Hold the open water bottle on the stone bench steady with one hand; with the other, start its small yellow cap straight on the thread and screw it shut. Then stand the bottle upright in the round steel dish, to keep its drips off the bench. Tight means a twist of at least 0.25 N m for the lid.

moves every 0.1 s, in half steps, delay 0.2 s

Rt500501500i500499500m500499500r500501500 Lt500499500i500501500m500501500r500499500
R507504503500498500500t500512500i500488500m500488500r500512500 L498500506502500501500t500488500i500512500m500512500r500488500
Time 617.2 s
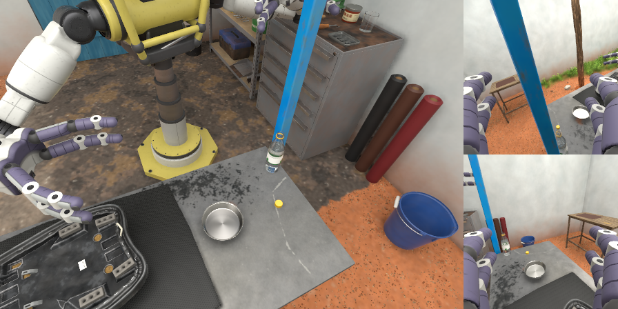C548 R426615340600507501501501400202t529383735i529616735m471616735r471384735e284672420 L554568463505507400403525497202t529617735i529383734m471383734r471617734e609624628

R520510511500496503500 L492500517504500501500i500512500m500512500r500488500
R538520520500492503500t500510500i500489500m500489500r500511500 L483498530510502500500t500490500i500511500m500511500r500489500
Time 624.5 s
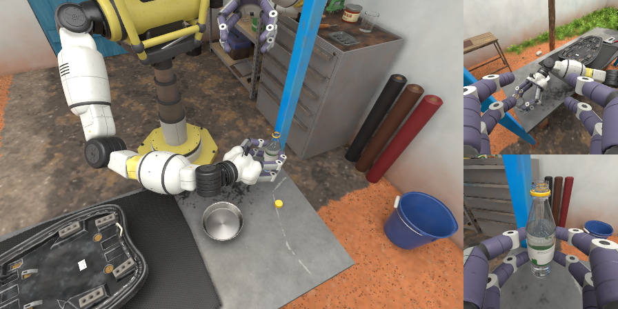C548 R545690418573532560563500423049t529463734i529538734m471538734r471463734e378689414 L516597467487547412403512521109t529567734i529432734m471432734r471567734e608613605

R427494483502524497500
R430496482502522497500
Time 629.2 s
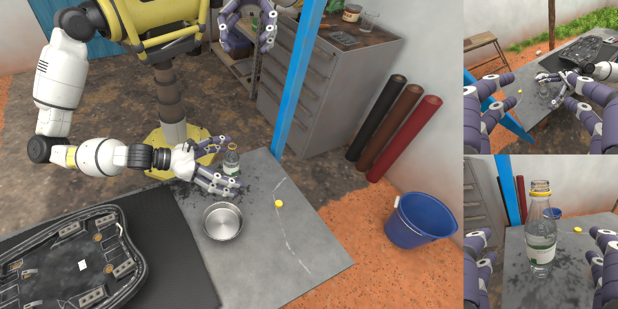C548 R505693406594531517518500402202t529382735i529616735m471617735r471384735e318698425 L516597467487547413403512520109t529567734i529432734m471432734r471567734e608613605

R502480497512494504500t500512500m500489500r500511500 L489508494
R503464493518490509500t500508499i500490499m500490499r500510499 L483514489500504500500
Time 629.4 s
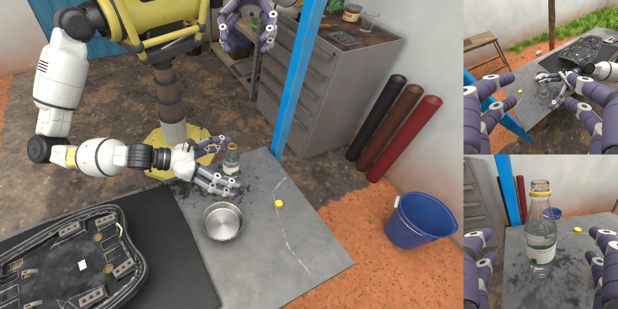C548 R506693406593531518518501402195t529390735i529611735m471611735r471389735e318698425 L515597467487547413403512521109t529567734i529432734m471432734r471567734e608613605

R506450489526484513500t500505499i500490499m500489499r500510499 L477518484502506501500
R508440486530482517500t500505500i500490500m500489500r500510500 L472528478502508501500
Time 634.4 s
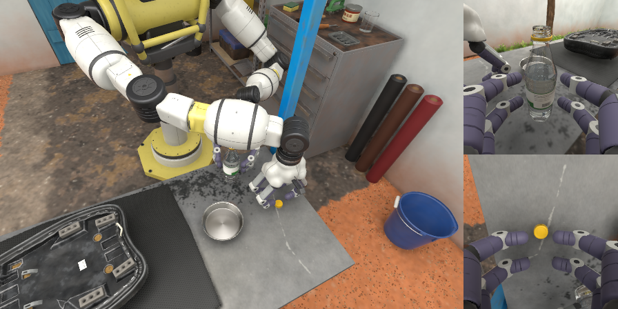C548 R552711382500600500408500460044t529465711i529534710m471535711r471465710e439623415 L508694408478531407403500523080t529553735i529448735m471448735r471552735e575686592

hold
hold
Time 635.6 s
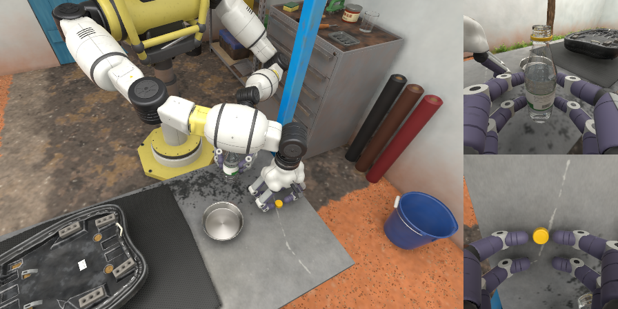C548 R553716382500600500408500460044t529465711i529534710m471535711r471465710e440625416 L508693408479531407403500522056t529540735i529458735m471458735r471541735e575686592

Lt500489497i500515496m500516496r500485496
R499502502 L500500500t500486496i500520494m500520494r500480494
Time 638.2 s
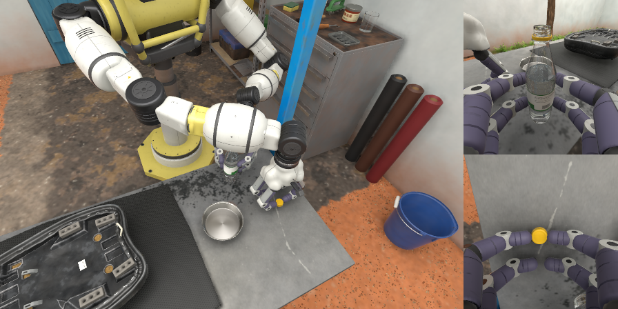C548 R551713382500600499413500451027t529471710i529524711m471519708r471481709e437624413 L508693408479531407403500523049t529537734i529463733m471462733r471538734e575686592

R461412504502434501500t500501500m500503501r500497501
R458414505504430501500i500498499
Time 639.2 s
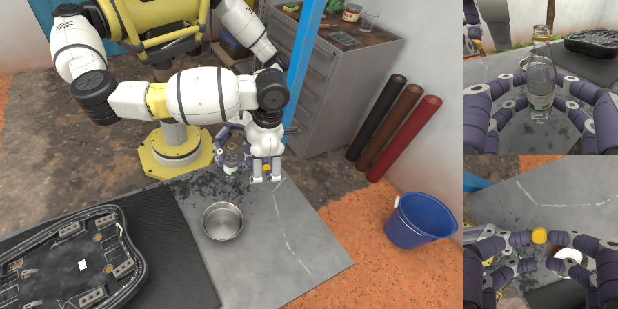C548 R529672386501600498526498403028t529471711i529525711m471521710r471479710e411606393 L508693408478531407403500523049t529537734i529463733m471462733r471538734e575686592

R459452516503428502500i500497498
R458458520503428502500
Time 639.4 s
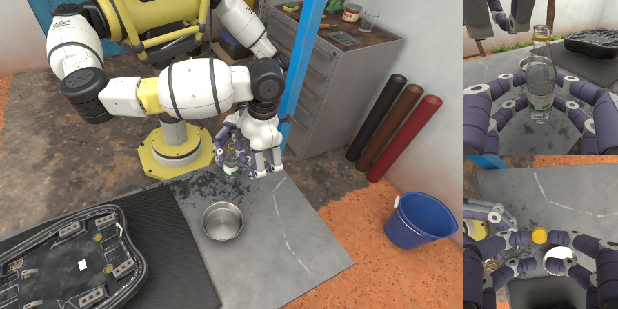C548 R524667388501600499552499414028t529471711i529525711m471521710r471479710e408603391 L508693408478531407403500523049t529537734i529463733m471462733r471538734e575686592

R456464523502430504500i500497499m500501500
R458472528502432504500
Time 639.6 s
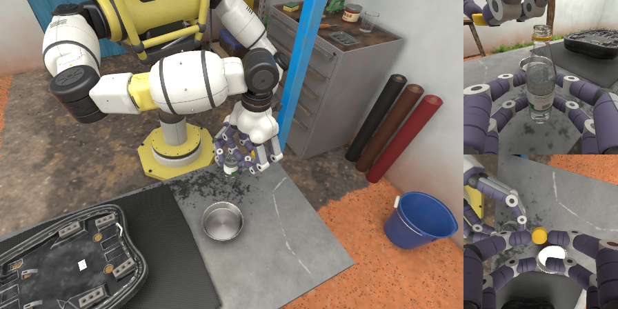C548 R520662390501600499573498432028t529471711i529525711m471521710r471479710e403601389 L508693408478531407403500523049t529537734i529463733m471462733r471538734e575686592

R460482527502440504500e466470488
R464492525503450502500e470472489 Le504496498
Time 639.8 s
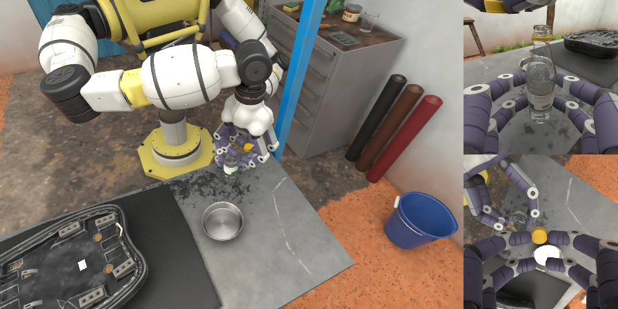C548 R515659393501600499589498454028t529471711i529525711m471522710r471479710e399600387 L508693408478531407403500523049t529537734i529463733m471462733r471538734e575686592

R468496523503460502500m500499500
R472498519503470502500
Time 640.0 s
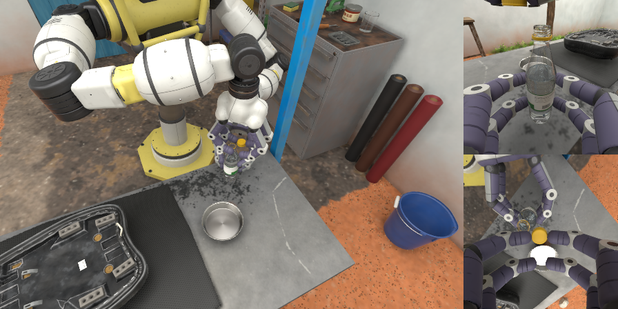C548 R511658396501600499596499472028t529471711i529525711m471522710r471479710e395596386 L508693408478531407403500523049t529537734i529463733m471462733r471538734e575686592

R482504513503480502500i500496498
R491504508503488502500
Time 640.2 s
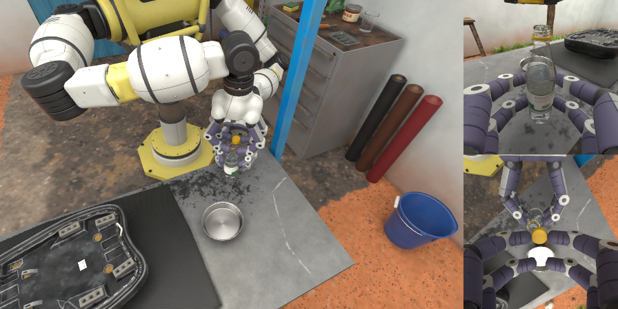C548 R508658398501600499599499484028t529471711i529525711m471522710r471479710e392596385 L508693408479531407403500523049t529537734i529463733m471462733r471538734e575686592

hold
hold
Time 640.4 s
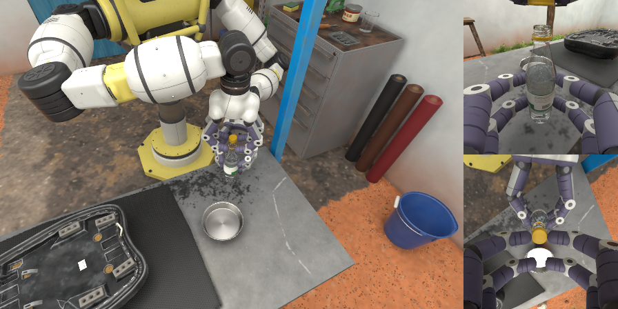C548 R507658399501600499599499490028t529471711i529525711m471521710r471479710e392597384 L508693408479531407403500523049t529537734i529463733m471462733r471538734e575686592

Ri500497499
hold
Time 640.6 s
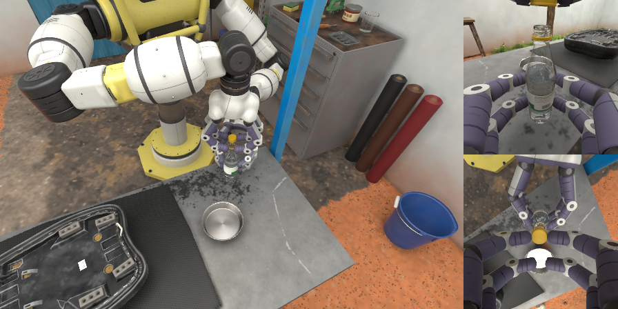C548 R507658399500600500599500490028t529471711i529525711m471521710r471479710e392597384 L508693408479531407403500523049t529537734i529463733m471462733r471538734e575686592

R499504502
R502514501m500501500
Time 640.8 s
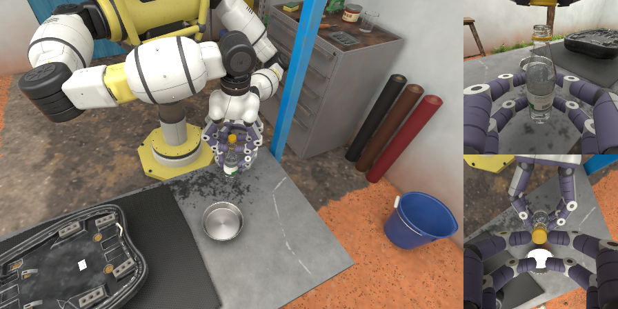C548 R507658399500600500599500489028t529471711i529525711m471521710r471479710e392597384 L508693408479531407403500523049t529537734i529463733m471462733r471538734e575686592

R502520501
R502520501
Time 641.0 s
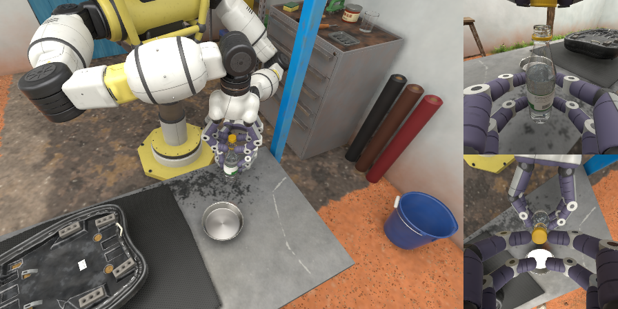C548 R507659399500600500599500489028t529471711i529525711m471521710r471479710e392598384 L508693408479531407403500523049t529537734i529463733m471462733r471538734e575686592

R500516500
R500514500m500499500
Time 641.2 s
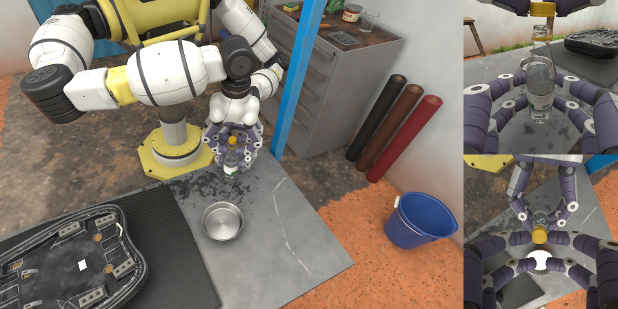C548 R507662399500600500599500489028t529471711i529525711m471522710r471479710e392599384 L508693408479531407403500523049t529537734i529463733m471462733r471538734e575686592

R500512500
R500510500
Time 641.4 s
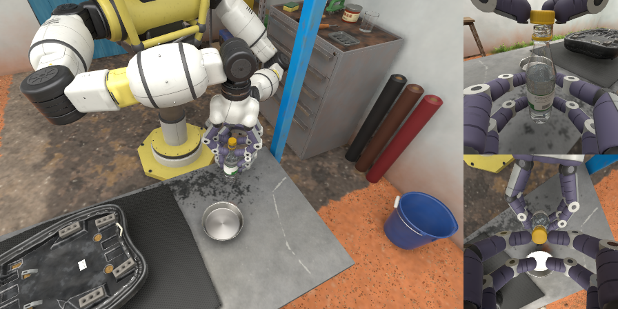C548 R507663399500600500599500489028t529471711i529525711m471522710r471479710e392600384 L508693408479531407403500523049t529537734i529463733m471462733r471538734e575686592

R498510499
R498510499
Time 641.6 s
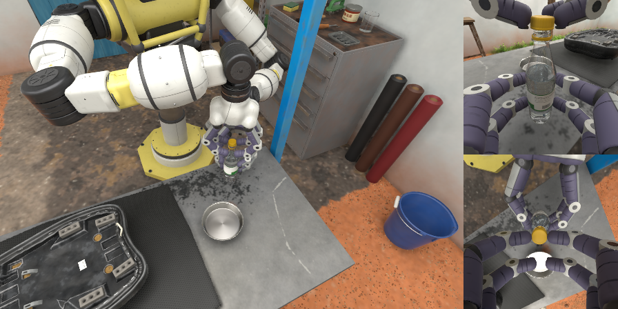C548 R507664399500600500599500489028t529471711i529525711m471521710r471479710e392600384 L508693408479531407403500523049t529537734i529463733m471462733r471538734e575686592

R500510500
R500512500
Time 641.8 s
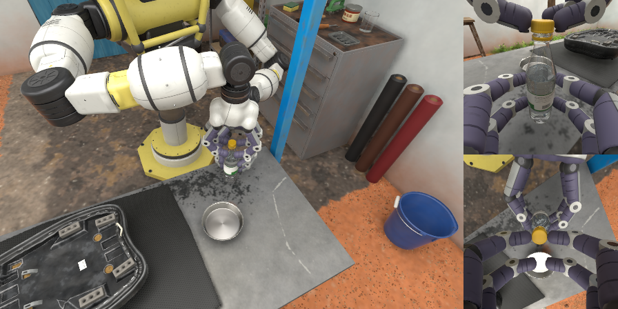C548 R507665399500600500599500489028t529472711i529525711m471521710r471479710e392601384 L508693408479531407403500523049t529537734i529463733m471462733r471538734e575686592

R500512500i500496499
Rm500499499r500501499
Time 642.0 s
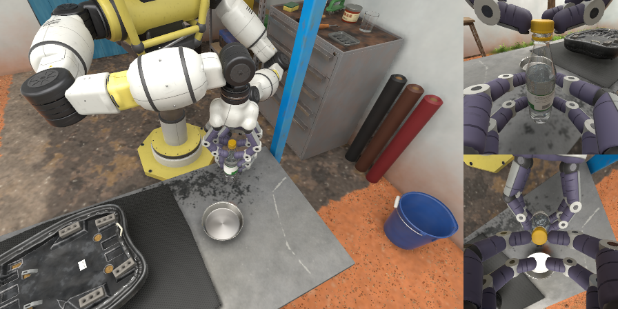C548 R507666399500600501599500489027t529472710i529524710m471521710r471479710e392601384 L508693408479531407403500522049t529537734i529463733m471462733r471538734e575686592

Rt500502500i500495499r500502499
Rm500498499
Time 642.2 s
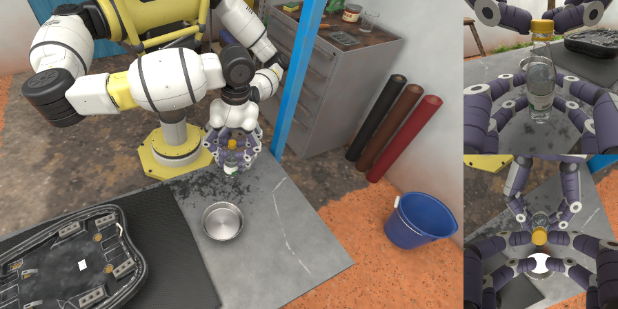C548 R507666399500600501599500489027t529472710i529524710m471521710r471479710e392601384 L508693408479531407403500522049t529537734i529463733m471462733r471538734e575686592

hold
R497508500497508500500t500507498i500489496m500493497r500507497
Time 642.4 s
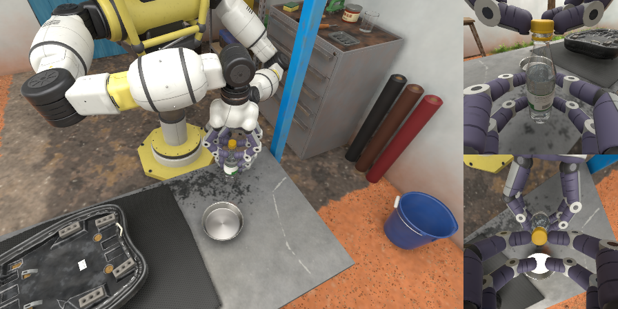C548 R507666399500600501599500489027t529472710i529524710m471520709r471480709e392601384 L508693408479531407403500522049t529537734i529463733m471462733r471538734e575686592

R493508499497524500500t500513495i500480491m500485492r500515492
R489508501499540502500t500518491i500473485m500479487r500521487
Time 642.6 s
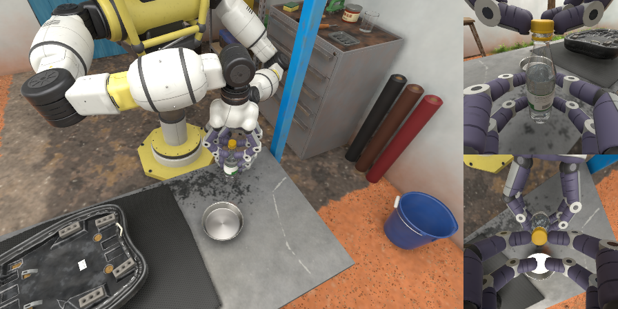C548 R507666399500600501599500487026t529472710i529524710m471518708r471482708e391601384 L508693408479531407403500522049t529537734i529463733m471462733r471538734e575686592

R483508505500556500500m500484490r500516490
R481508508500570500500t500520491i500471485m500485492r500515492 Li500514497m500516497r500482495
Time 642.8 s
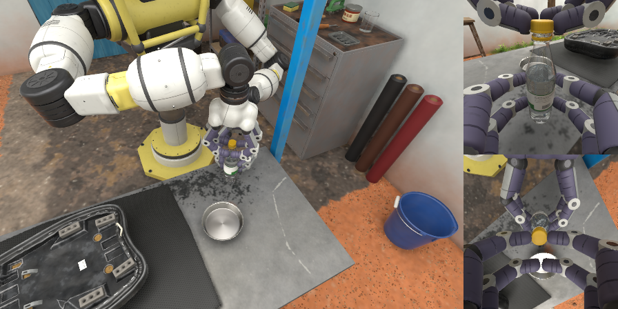C548 R506666399500600500596500473025t529473710i529523709m471511704r471490704e391601384 L508693408478531407403500523049t529537734i529463733m471462733r471538734e575686592

R480506512500580500500
R482506516500586503500
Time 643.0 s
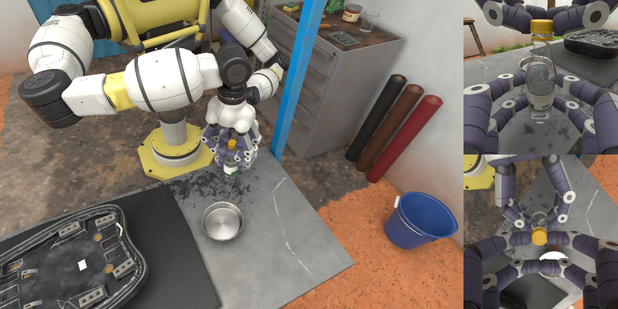C548 R504666400501600500586499448024t529473709i529523709m471511704r471490704e388602383 L508693408478531407403500523049t529537734i529463733m471462734r471538734e575686592

R482506519500588503500
R487506520502588501500
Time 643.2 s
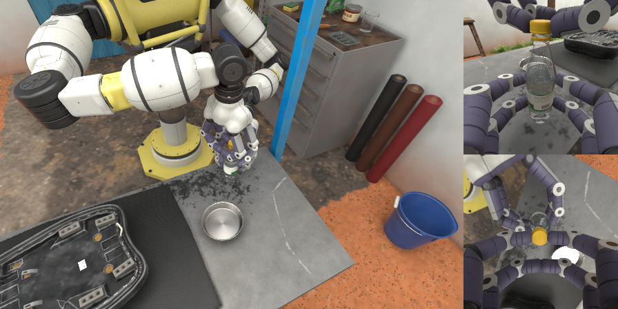C548 R502666402501600500565499424024t529474710i529523709m471510705r471490705e387602383 L508693408478531407403500523049t529537734i529462734m471461734r471538734e575686592

R490506523502584501500e500494500
R494506523500588503500
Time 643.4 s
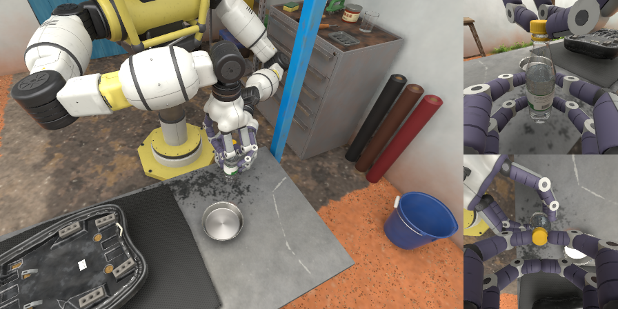C548 R501666404501600500536499407024t529474710i529524710m471510705r471490705e386602382 L508693408478531407403500523049t529537734i529462734m471461734r471538734e575686592

R498506524500586503500
R501508524502586501500
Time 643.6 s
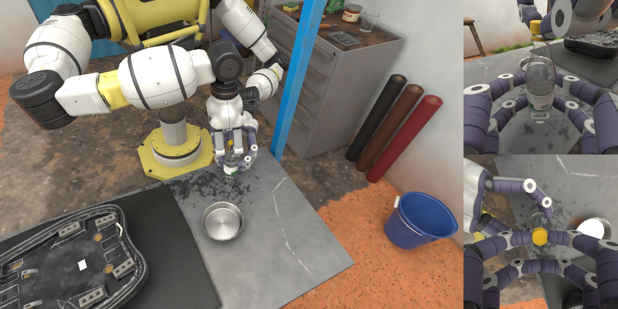C548 R500666407501600499494499400024t529474710i529524710m471510704r471490705e386601382 L508693408479531407403500523049t529537734i529462734m471461735r471538734e575685592

R505506522502584501500 Li500515496m500517495r500483495
R510506523502590501500
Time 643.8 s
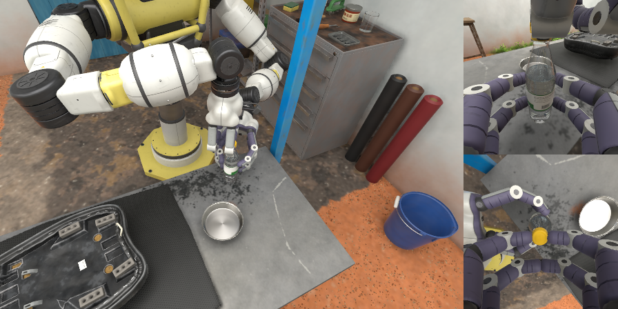C548 R500666408501600499471500404024t529474710i529524710m471510704r471490705e386601383 L508693408479531407403500523049t529537734i529462734m471461735r471538734e575685592

R514506521502590501500
R516506518502590501500
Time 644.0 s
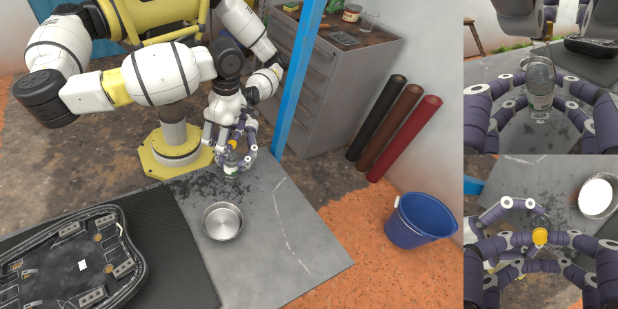C548 R502666411501600499440500420024t529474710i529524710m471510704r471490705e388601383 L508693408479531407403500523049t529537734i529462734m471461734r471538734e575685592

R519506515502588501500
R521506512502592501500
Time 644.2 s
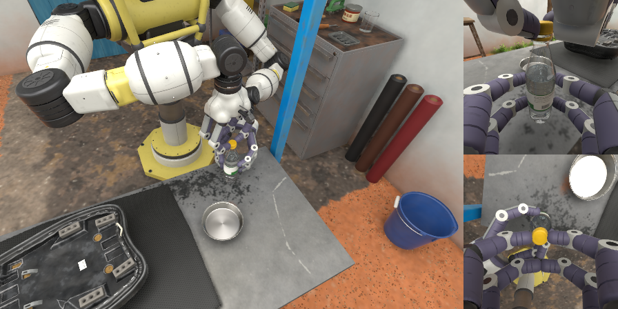C548 R503666412501600499416500445024t529474710i529524710m471510704r471490705e390601384 L508693408479531407403500523049t529537734i529462734m471461734r471538734e575686592

R522506507502592501500e524494509
R524504502503594500500
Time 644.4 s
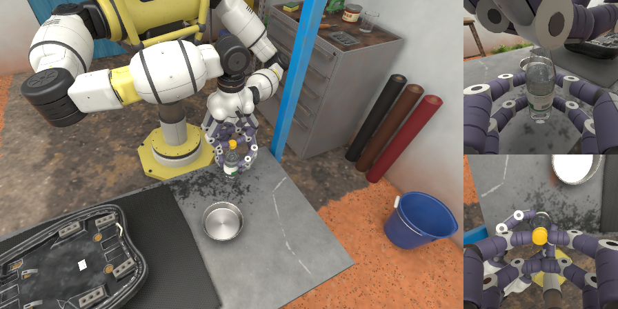C548 R506666414500600499403500477024t529474710i529524710m471510704r471490705e393601385 L508693408479531407403500523049t529537734i529462734m471461734r471538734e575686592

R524504499503592500500
R523506493500596500500
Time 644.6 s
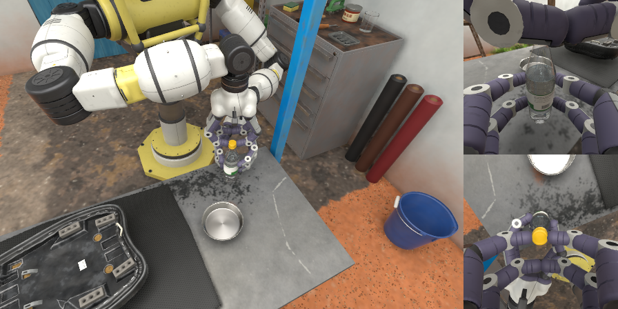C548 R508666414500600500401500514024t529474710i529524710m471510704r471490705e395599386 L508693408479531407403500523049t529537734i529462734m471462734r471538734e575685592

R522504489500596500500
R520504485501598498500
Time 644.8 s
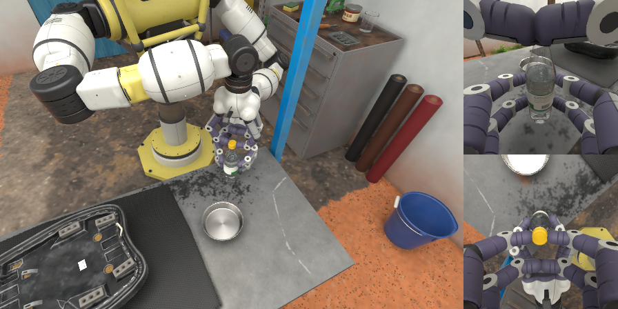C548 R511666413500600500412500548024t529474710i529523710m471510704r471490705e398599386 L508693408479531407403500523049t529537734i529462734m471462734r471538734e575685592

R515504481501592498500
R512504482500586500500
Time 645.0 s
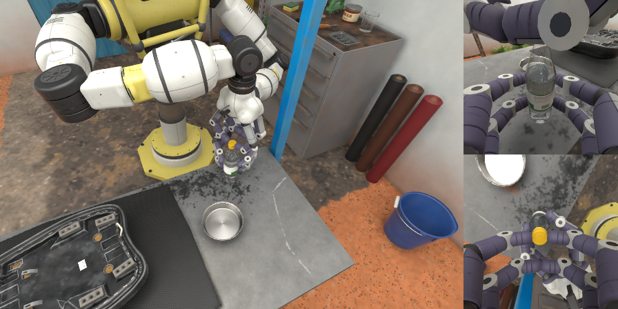C548 R513667411500600500444500583024t529474710i529523710m471510704r471490705e399599387 L508693408479531407403500523049t529537734i529462734m471462734r471538734e575685592

R508504483500574500500
R504504485500562497500
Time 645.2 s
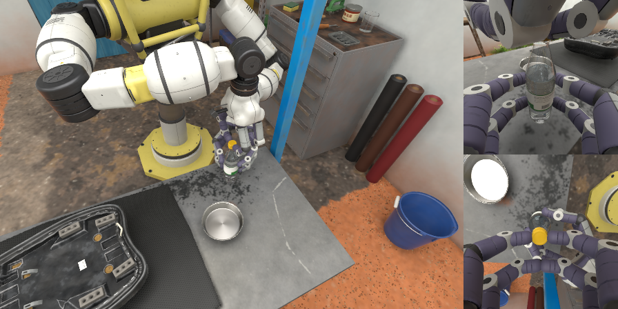C548 R514667409499600500466500594024t529474710i529523710m471510704r471490705e400599388 L508693408479531407403500523049t529537734i529462734m471462734r471538734e575685592

R500504487500548497500
R500504490500540500500e494496498
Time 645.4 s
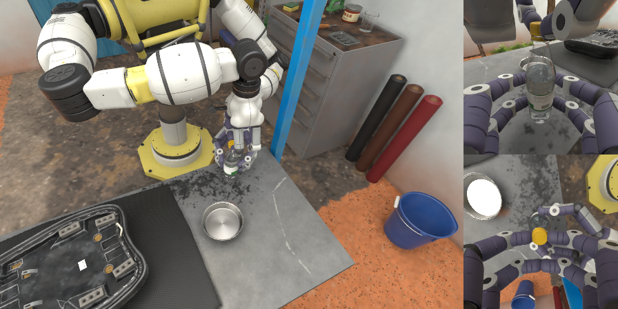C548 R515667408500600500489500599024t529474710i529523710m471510704r471490705e400599387 L508693408478531407403500523049t529537734i529462734m471461734r471538734e575685592

R501504493500530500500e498496499
R499504494500524500500
